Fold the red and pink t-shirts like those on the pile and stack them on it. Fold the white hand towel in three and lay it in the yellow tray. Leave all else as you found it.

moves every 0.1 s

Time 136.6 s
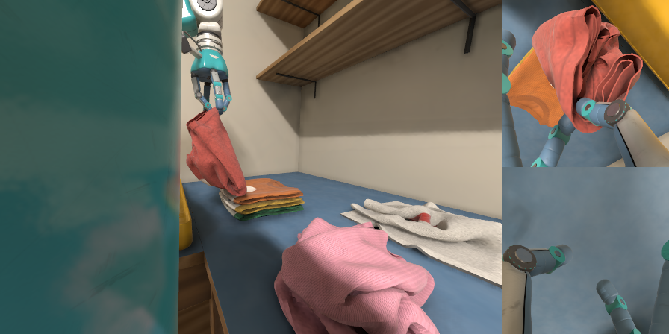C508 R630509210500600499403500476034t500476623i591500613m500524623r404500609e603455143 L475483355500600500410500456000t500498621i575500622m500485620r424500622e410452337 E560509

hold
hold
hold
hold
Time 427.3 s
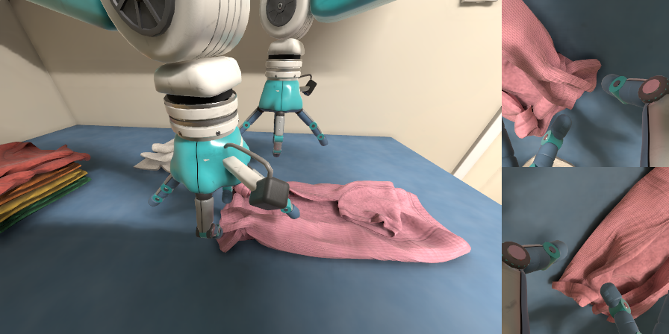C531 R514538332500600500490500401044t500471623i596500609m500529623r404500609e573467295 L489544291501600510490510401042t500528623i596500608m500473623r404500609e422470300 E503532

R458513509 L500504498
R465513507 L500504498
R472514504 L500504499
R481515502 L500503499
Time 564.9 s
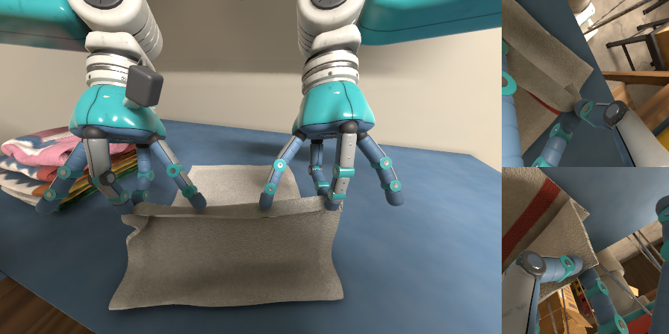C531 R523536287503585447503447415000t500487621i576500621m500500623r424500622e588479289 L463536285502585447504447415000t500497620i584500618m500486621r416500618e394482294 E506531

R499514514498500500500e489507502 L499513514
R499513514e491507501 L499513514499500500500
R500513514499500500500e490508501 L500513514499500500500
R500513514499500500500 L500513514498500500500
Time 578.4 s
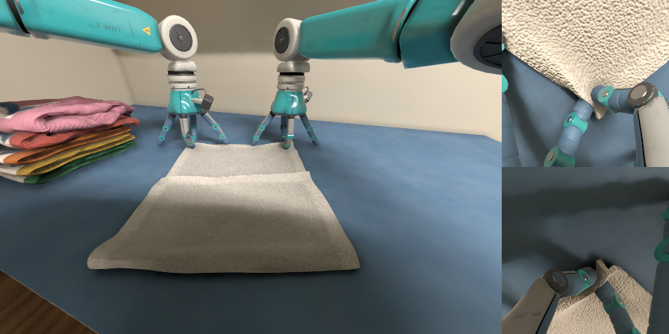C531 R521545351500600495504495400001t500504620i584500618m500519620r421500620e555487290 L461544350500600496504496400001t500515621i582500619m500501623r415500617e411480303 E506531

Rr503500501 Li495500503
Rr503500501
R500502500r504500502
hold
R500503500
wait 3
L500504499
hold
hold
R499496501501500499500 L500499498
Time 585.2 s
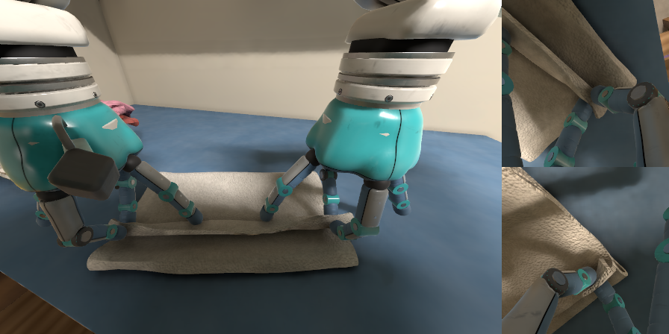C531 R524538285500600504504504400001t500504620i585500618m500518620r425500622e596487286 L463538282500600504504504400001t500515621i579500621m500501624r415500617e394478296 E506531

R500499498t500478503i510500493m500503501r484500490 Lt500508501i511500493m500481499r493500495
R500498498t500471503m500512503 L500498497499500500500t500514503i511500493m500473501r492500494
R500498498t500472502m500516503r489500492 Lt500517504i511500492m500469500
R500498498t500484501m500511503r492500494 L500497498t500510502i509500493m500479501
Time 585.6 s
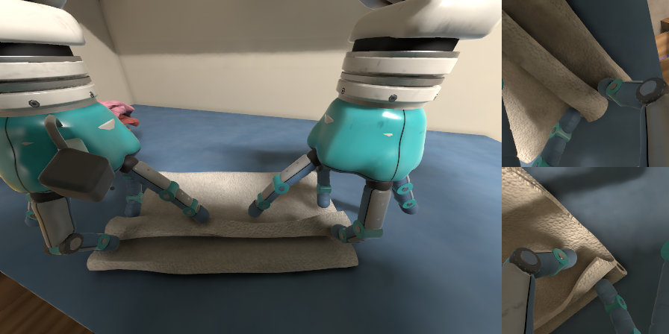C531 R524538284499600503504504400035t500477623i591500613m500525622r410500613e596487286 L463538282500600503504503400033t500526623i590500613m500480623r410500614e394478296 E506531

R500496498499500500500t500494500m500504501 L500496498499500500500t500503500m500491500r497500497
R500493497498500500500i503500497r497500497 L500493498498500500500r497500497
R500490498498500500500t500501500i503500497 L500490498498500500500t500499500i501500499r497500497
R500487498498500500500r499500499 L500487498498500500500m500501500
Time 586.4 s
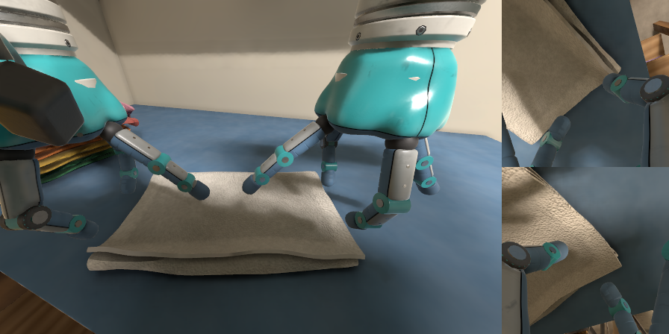C531 R524529284499600500504500400044t500471623i592500612m500529623r404500608e596482287 L463530281500600500504500400044t500529623i596500608m500471623r410500614e393472295 E506531

R504479505 L496478505
R504478505 L496478505
R502486503 L497486503
R501494501
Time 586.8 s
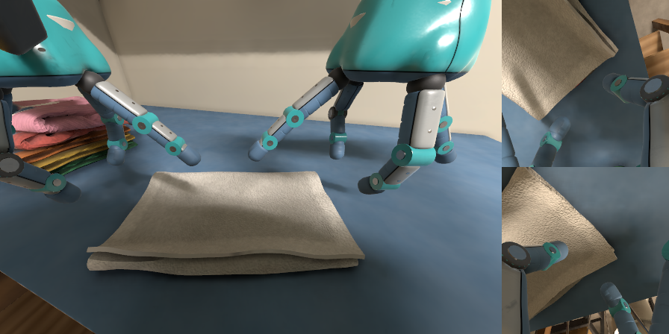C531 R525522286499600500504500400044t500471623i592500612m500529623r404500608e598477287 L461522283500600500504500400044t500529623i596500608m500471623r410500614e390467294 E506531

hold
hold
hold
hold
R507495500500501500500 L500499502500493499500t500497499m500503499r494500495
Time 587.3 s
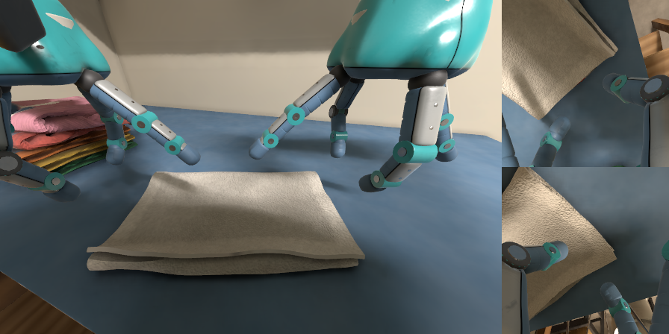C531 R526522286499600500504500400044t500471623i592500612m500529623r404500608e598477287 L461522283500600500504500400044t500529623i596500608m500471623r410500614e390467294 E506531

R515491500500502500500 L499499504499486498500t500493498i498500502m500509498r496500496
R519489499500503499500 L499499504499482498500t500498499i499500500m500503499r495500495
R519489499 L499499503499482498500t500502501m500498501e493496496
R519489499501502500500 L499500503499482498500i501500499
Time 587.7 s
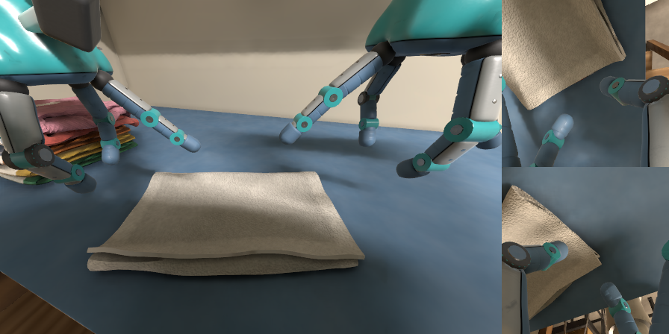C531 R534518287500600500501500400044t500471623i592500612m500529623r404500608e604475284 L461522285503600499531498405039t500527623i593500611m500474622r408500612e388467293 E506531

R518490498501502500500 L499500504500482498500t500502501i502500498m500497501
R518490497500503500500 L500501503499482498500i502500498
R518490497 L500500503499482498500i503500497
R518491497500502500500 L499500503499482498500
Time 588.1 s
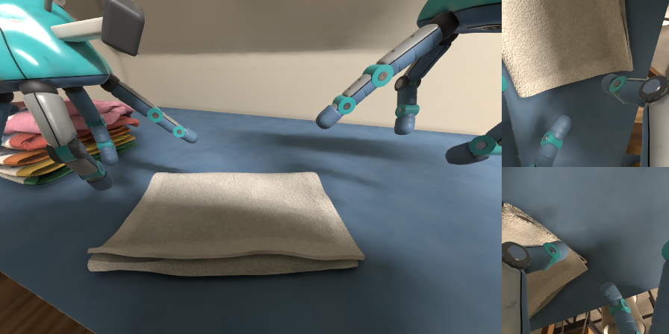C531 R542514286500600500497500400044t500471623i592500612m500529623r404500608e612472280 L461523287507600499555495417042t500528623i593500611m500473623r408500612e386467291 E506531

R517491496500503499500 L499501503500482498500i503500497
R517491495 L499501502500482498500i503500497
R517492495500502500500 L499501502499482498500
R517493494500503500500 L500501502499482498500
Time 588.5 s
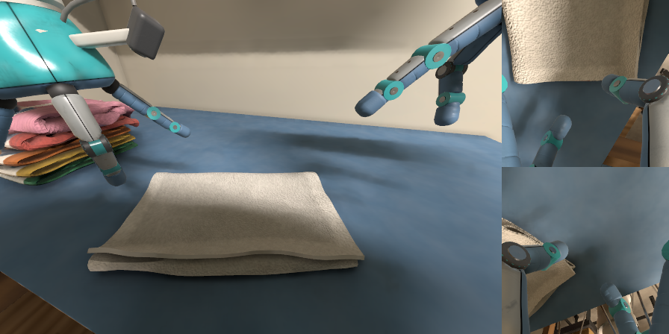C531 R549511284500600500494500400044t500471623i592500612m500529623r404500608e619470275 L460524289510600500575493435042t500528623i593500612m500473623r408500612e384468290 E506531

R517493493500504500500 L500502502499483498500
R517493493500504500500 L499503502499483498500
R516493493500504500500 L499504503498483499500
R516493493500504500500 L500506503498483499500
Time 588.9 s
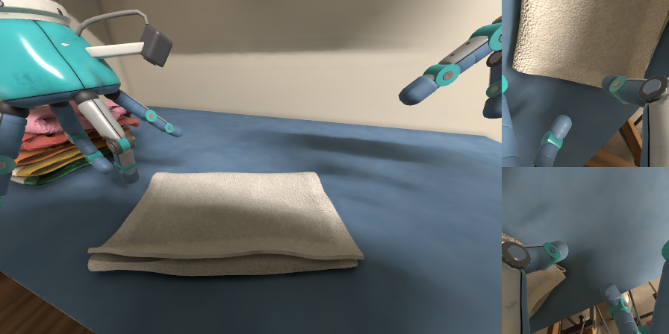C531 R556508282500600500488500401044t500471623i592500612m500529623r404500608e626468269 L460526290512599500589490456042t500528623i593500612m500473623r408500612e382470289 E506531

R516493492500504500500 L500509502498484498500
R517494492500504500500 L500510502498484498500
R516494492500504499500 L499511502498483498500
R516494492500503499500 L500511502498483498500e498506498
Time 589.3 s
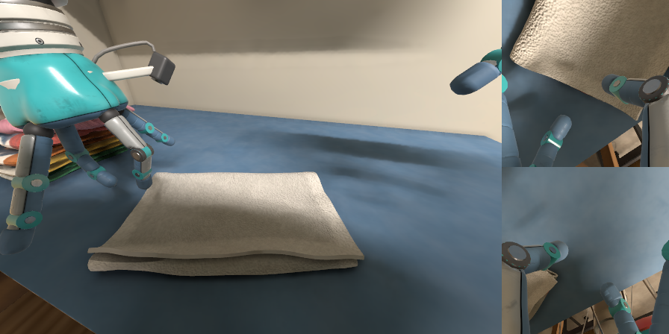C531 R563506279500600500482500402044t500471623i592500612m500529623r404500608e632465262 L460531291515599500597486480042t500528623i593500612m500473623r408500612e381473288 E506531

R516494491500503500500 L500511501498484498500
R516494490500504500500 L500510501498484498500
R516494491500504500500 L500510500498485498500
R516495490500504500500 L500510500499490499500
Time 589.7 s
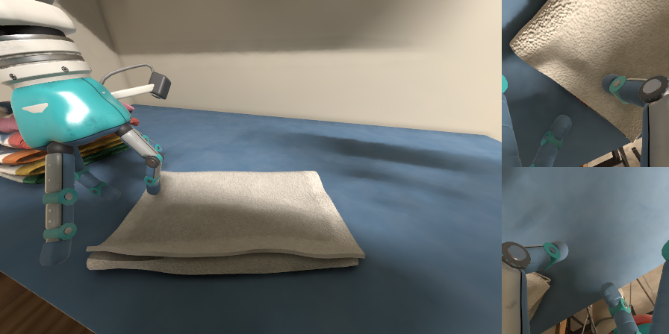C531 R570504275500600500476500403044t500471623i592500612m500529623r404500608e637462253 L460536292517598501598483502042t500528623i593500612m500473623r408500612e380476286 E506531

R516495490500504500500 L500508499
R516495489499504500500 L500507499
R515496489500504500500 L500507499
R514497489500503500500e507499478 L500506500
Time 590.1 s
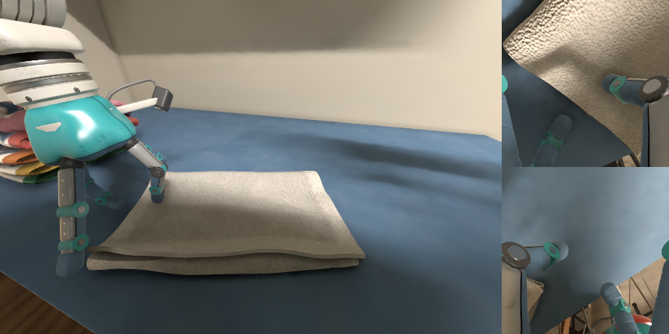C531 R577502271500600500471500404044t500471623i592500612m500529623r404500608e642458241 L460539292517599501598483504042t500528623i593500612m500473623r408500612e380478286 E506531

R512497491500502499500e505520492 L500505499
R510497493500503500500e504535500 L500504499
R505499496e502525501 L500502500
R502499498e500509501
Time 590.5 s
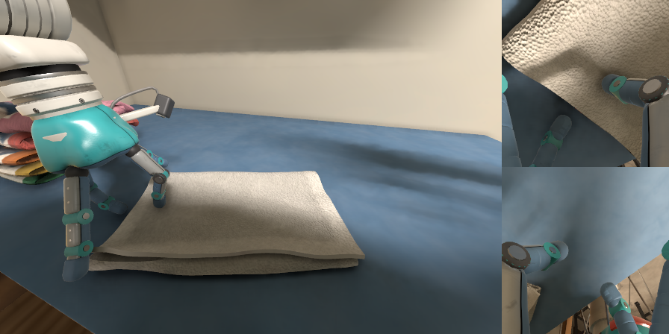C531 R580502268500600500468500405044t500471623i592500612m500529623r404500608e644467239 L460541292517599501598483504042t500528623i593500612m500473623r408500612e380480286 E506531

Re499501501
hold
hold
L500499499
L500500499
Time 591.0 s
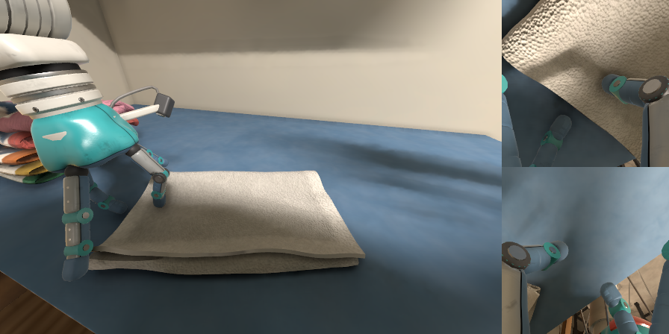C531 R580502268500600500468500405044t500471623i592500612m500529623r404500608e644467239 L460541292517599501598483504042t500528623i593500612m500473623r408500612e380480286 E506531

L500501499
L500502500
L500502500
L501502499
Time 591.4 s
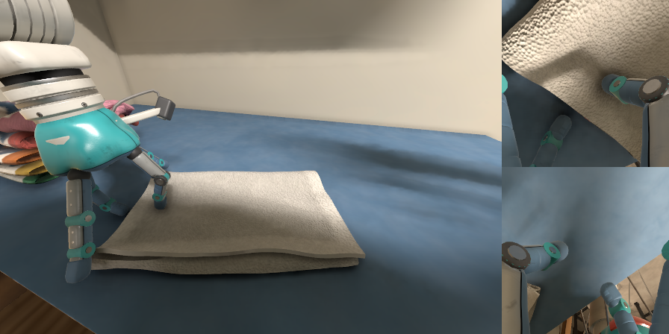C531 R580502268500600500468500405044t500471623i592500612m500529623r404500608e644467239 L460542292517599501598483504042t500528623i593500612m500473623r408500612e380480286 E506531

L501502499
hold
L500502499
hold
Lm500499501
Lt500501500
hold
Lm500499502
hold
Lt500496500m500503501
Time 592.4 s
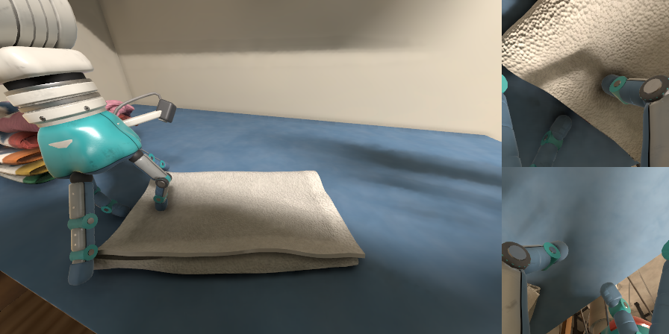C531 R580502268500600500468500405044t500471623i592500612m500529623r404500608e644468239 L460543292517599502598483504041t500528623i593500612m500473623r408500612e381481287 E506531

Lm500504500
Lt500496500
L501501500t500495500m500504500
Lt500495500m500504500
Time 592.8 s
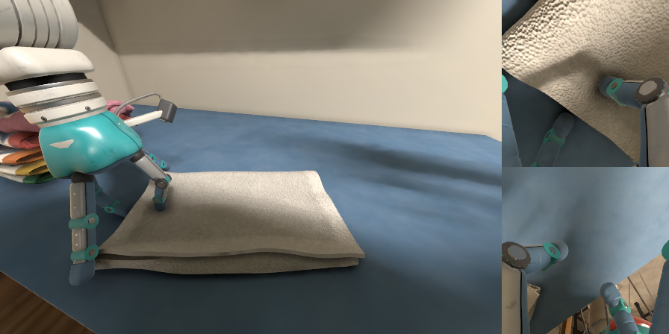C531 R580502268500600500468500405044t500471623i592500612m500529623r404500608e644467239 L461543292517599501598483504034t500524623i593500612m500477623r408500612e381481287 E506531

Lt500495500m500504501
Lt500494499m500504500
L498501499t500499499m500505500
L498502499m500505500
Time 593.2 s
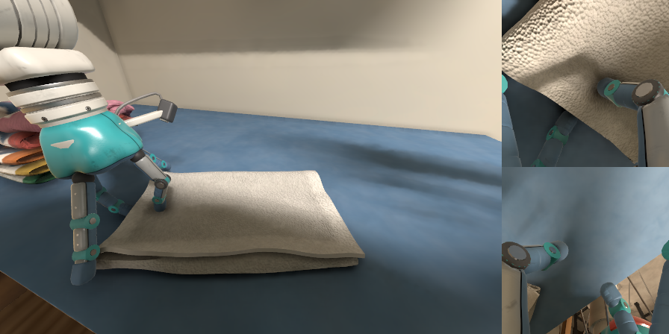C531 R580502268500600500468500405044t500471623i592500612m500529623r404500608e644467239 L461543292518598501598482503029t500523624i593500612m500480623r408500612e381481287 E506531

Lm500505500
L499502499m500505500
Lt500499500m500505500
Lm500505500
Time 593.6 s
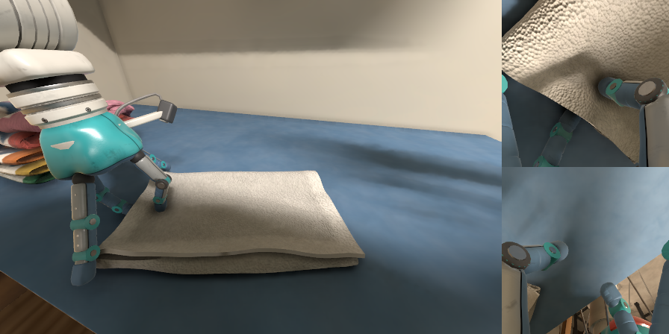C531 R580502268500600500468500405044t500471623i592500612m500529623r404500608e644467239 L461543292518598502598482503025t500524623i593500612m500486623r408500612e381481286 E506531

L499502499m500505500
Lm500506500
Lm500506500
L499502499m500506500
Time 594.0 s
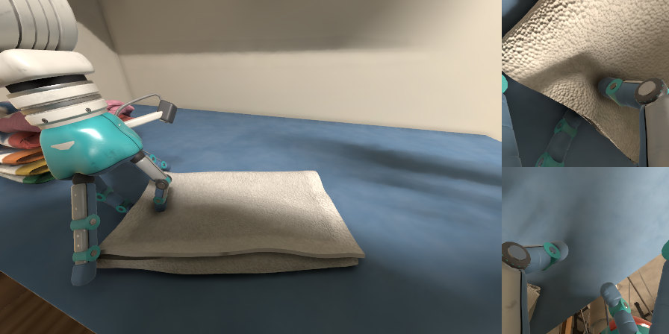C531 R580502268500600500468500405044t500471623i592500612m500529623r404500608e644467239 L461543292518598502598482503019t500524623i593500612m500491624r408500612e381481286 E506531

Lm500506499
L499503499m500508502
Lm500508501
L499502499t500497499m500509498
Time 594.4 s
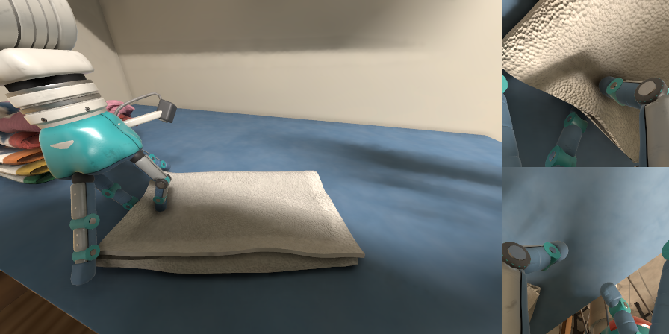C531 R580502268500600500468500405044t500471623i592500612m500529623r404500608e644468239 L461543292518598502598482503013t500525624i593500612m500499626r408500612e380481286 E506531

Lt500484493i502500499m500520484r498500498
Lt500475487i499500501m500531470r501500500
Lt500471483i496500503m500533463r503500502
Lt500474485i494500504m500532466r504500503
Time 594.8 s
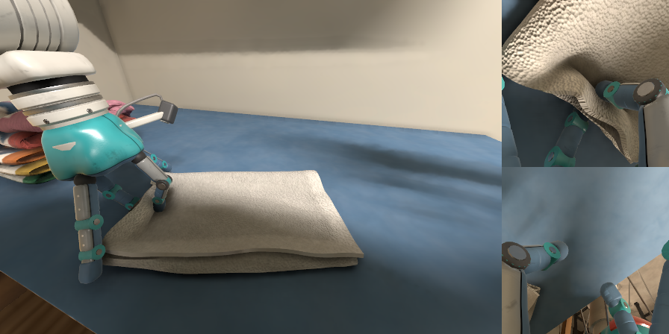C531 R580502268500600500468500405044t500471623i592500612m500529623r404500608e644467239 L461543292518598502598482503005t500521622i591500613m500503623r412500616e381481287 E506531

Li494500504r503500502
L498502499i494500504
Li494500504
L498503499i494500503r499500499
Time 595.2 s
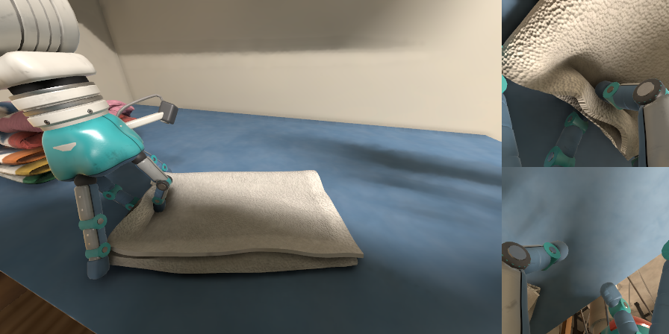C531 R580502268500600500468500405044t500471623i592500612m500529623r404500608e644467239 L461543292518598502598482503004t500520622i584500618m500503623r417500619e381482286 E506531

Li494500503
Li495500503
Li495500503
hold
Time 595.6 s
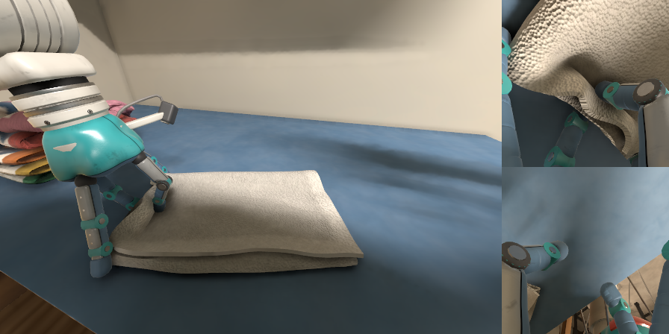C531 R580502268500600500468500405044t500471623i592500612m500529623r404500608e644467239 L461543292518598502598482503004t500520621i579500621m500503623r419500620e381482286 E506531

Li498500501
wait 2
L498498499499500501500
L498494500
L499490500500500500500
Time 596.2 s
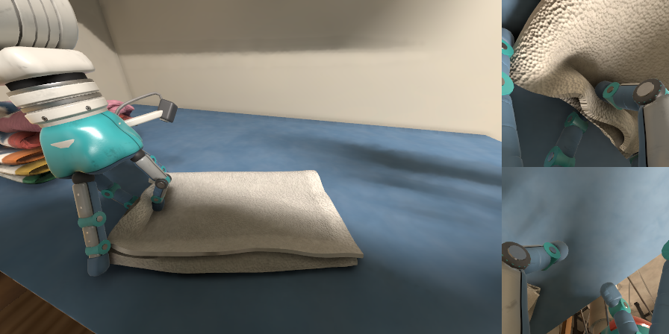C531 R580502268500600500468500405044t500471623i592500612m500529623r404500608e644467239 L461543292518598501598482504004t500520622i577500622m500503623r419500620e381481286 E506531

L500486500500500499500
L501482500
L501478500500500499500
L501476500
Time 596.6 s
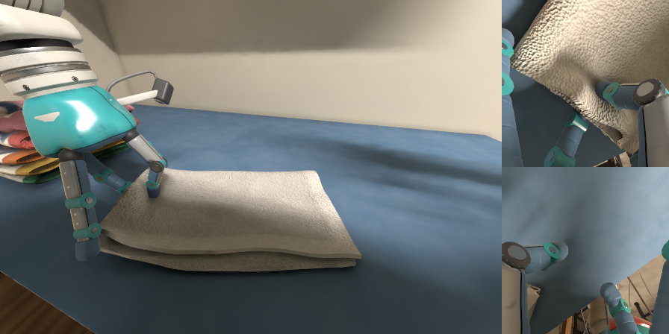C531 R580502268500600500468500405044t500471623i592500612m500529623r404500608e644467239 L461535292519598501598481504004t500520622i577500622m500503623r419500620e380477286 E506531

L501475500500500498500
L502476500499500498500
L502478500
L501481500500500499500
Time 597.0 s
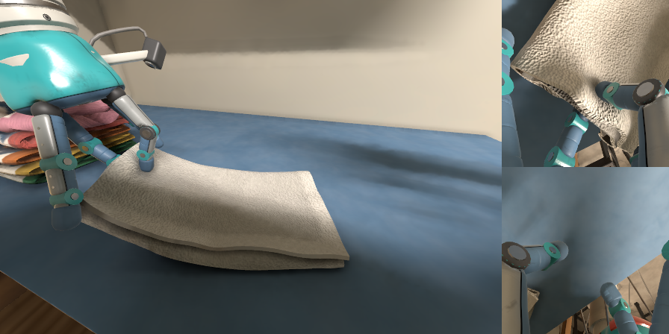C531 R580502268500600500468500405044t500471623i592500612m500529623r404500608e644467239 L462527292521598500598479504004t500520622i577500622m500503622r419500620e380472286 E506531

L501483500500500498500
L500486500
L500489499
hold
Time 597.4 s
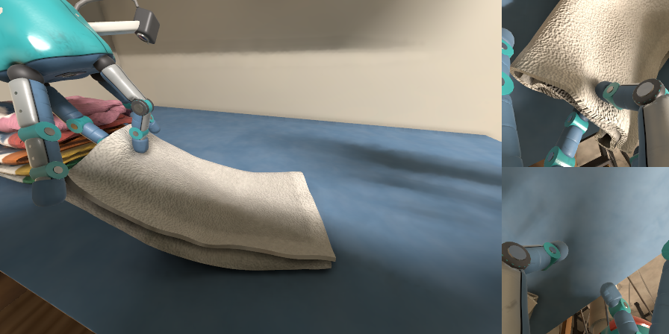C531 R580502268500600500468500405044t500471623i592500612m500529623r404500608e644467239 L463520292523597500597477504004t500520622i577500622m500503622r419500620e379469286 E506531

hold
L500499500
hold
hold
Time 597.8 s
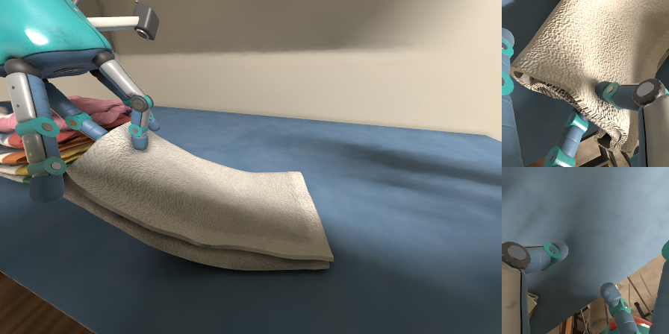C531 R580502268500600500468500405044t500471623i592500612m500529623r404500608e644467239 L463520292523597500597477504004t500520622i577500622m500503622r419500620e379469286 E506531

R500498499 L500498499
R500496499e500498501 L500496499e500498500
R500491499e499494501 L500491499e499496499
R499486499e499489501 L500485499e500494499
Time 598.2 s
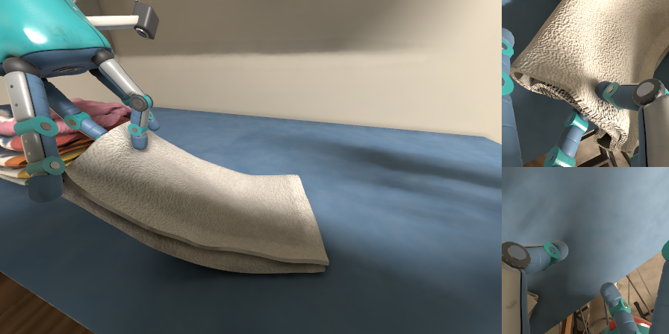C531 R580502268500600500468500405044t500471623i592500612m500529623r404500608e644469239 L463520292523597500597477504004t500520622i577500622m500503622r419500620e379470286 E506531

R499481499e499484500 L500481499e500490498
R500477499e499480500 L500477499e500486498
R500472499e499476500 L500472500e500482498
R500471499e499475501 L500471500e500481498
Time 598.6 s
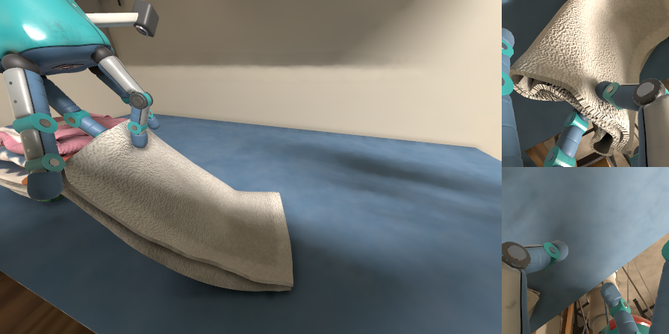C531 R580501268500600500468500405044t500471623i592500612m500529623r404500608e643470239 L463519293523597500597477504004t500520622i577500622m500503622r419500620e379474285 E506531

R500472499e499476501 L500473499e500481498
R500476499e499478500 L500476499e500482498
R500478499e500479499 L500477499e500482498
R500476500e499478500 L500475500e500481499
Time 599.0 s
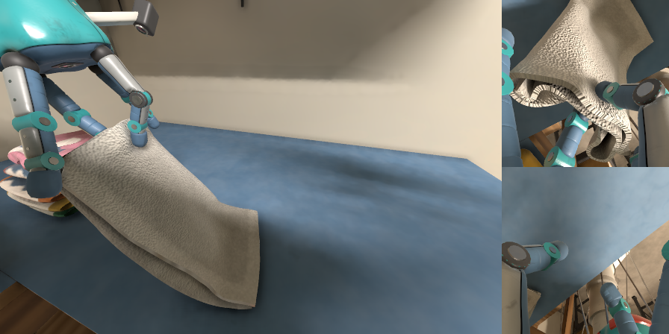C531 R580501269500600500468500405044t500471623i592500612m500529623r404500608e643470239 L463519293523597500597477504004t500520622i577500622m500503622r419500620e380475285 E506531

R500476500e499478500 L500475500e500481499
R500476499e499478500 L500477499e500481499
R500477499e500478500 L500477499e500481499
R500477499e500478500 L500477499e500481499
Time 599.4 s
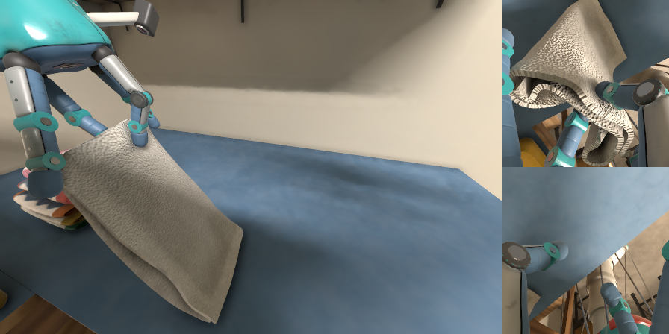C531 R580501269500600500468500405044t500471623i592500612m500529623r404500608e643470239 L463519293523597500597477504004t500520622i577500622m500503622r419500620e380477285 E506531

R500477499e500478500 L500476499e500481499
R500476500e500477500 L500475499e500480499
R500476500e500477500 L500476499e500481499
R500476499e500477500 L500476499e500481499
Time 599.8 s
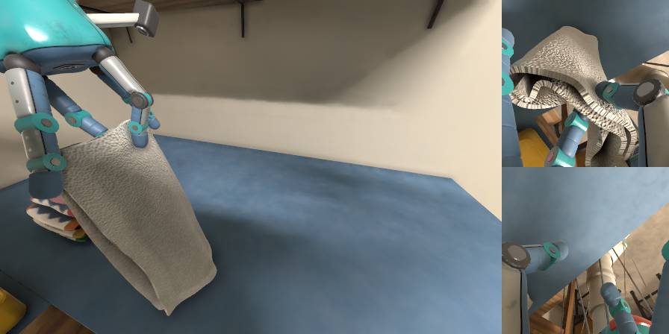C531 R580501269500600500468500405044t500471623i592500612m500529623r404500608e643471239 L463519293523597500597477504004t500520622i577500622m500503622r419500620e380479284 E506531

R500476499e500478500 L500476500e500481499
R500476499e500478501 L500476500e500481499
R500479499e500479500 L500479499e500483499
R500483499e500481499 L500483499e500486498
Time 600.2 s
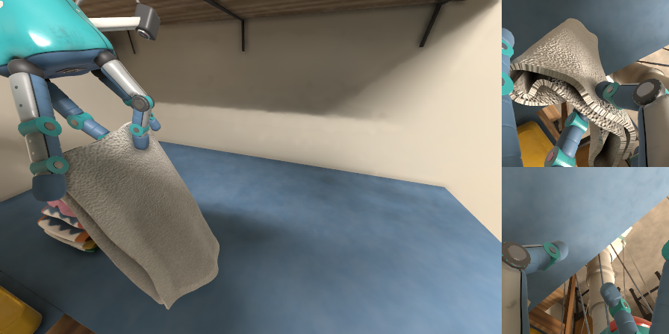C531 R580502269500600500468500405044t500471623i592500612m500529623r404500608e643471239 L463520293523597500597477504004t500520622i577500622m500503622r419500620e380481284 E506531

R500489499e500488499 L500488499
R500494499e499494500
hold
hold
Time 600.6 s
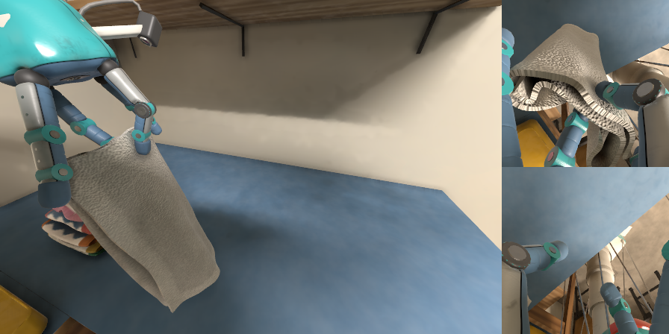C531 R580503269500600500468500405044t500471623i592500612m500529623r404500608e643471239 L463521293523597500597477504004t500520622i577500622m500503622r419500620e380481284 E506531

hold
R500498499
hold
hold
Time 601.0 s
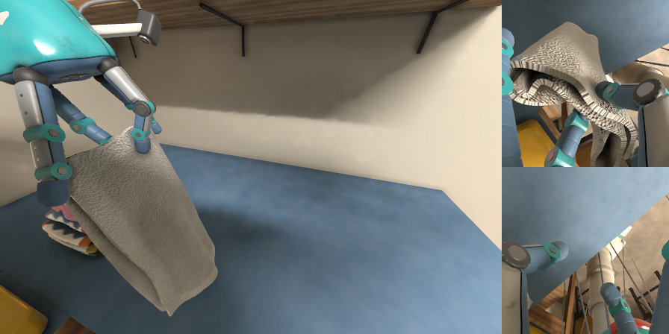C531 R580503269500600500468500405044t500471623i592500612m500529623r404500608e643470239 L463521293523597500597477504004t500520622i577500622m500503622r419500620e380481284 E506531

hold
hold
hold
hold
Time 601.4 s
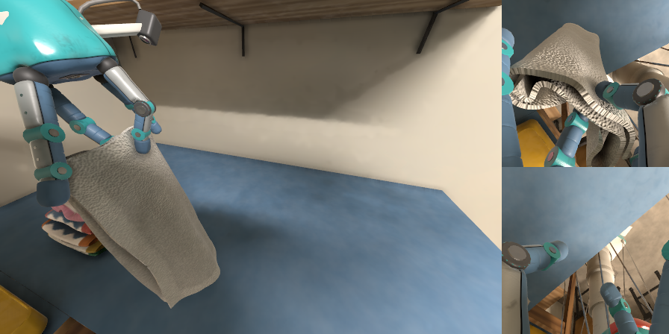C531 R580503269500600500468500405044t500471623i592500612m500529623r404500608e643470239 L463521293523597500597477504004t500520622i577500622m500503622r419500620e380481284 E506531

hold
hold
hold
hold
